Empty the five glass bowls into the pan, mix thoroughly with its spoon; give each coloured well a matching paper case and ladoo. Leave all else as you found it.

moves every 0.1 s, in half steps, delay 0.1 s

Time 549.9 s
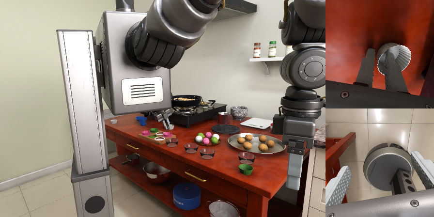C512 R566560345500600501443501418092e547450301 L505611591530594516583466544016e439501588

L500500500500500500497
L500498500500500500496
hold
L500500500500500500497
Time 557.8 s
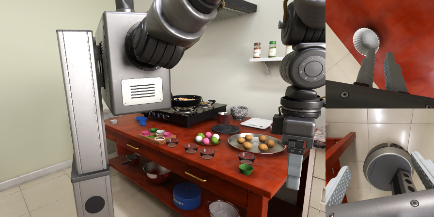C512 R566560345500600501443501418092e547450301 L407598641467594507592534481016e426497586

L493512501
L486526500
L482542501
L480548502
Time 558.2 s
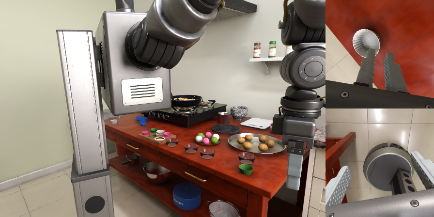C512 R566560345500600501443501418092e547450301 L406602641467594507592534481016e428501586

L483544502
L486532502
L493518501
hold
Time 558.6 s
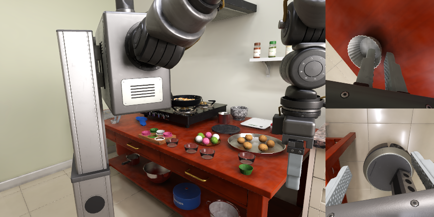C512 R566560345500600501443501418092e547450301 L402611642467594507592534481016e431508585

hold
L500498500500500500497
L500500500500500500496
hold
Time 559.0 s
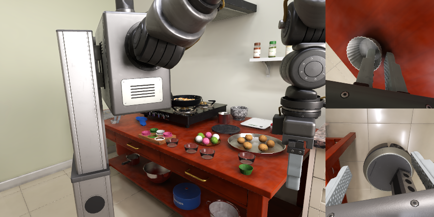C512 R566560345500600501443501418092e547450301 L402611642467594507592534481012e431508585

L500500500500500500497
hold
L500498500500500500497
hold
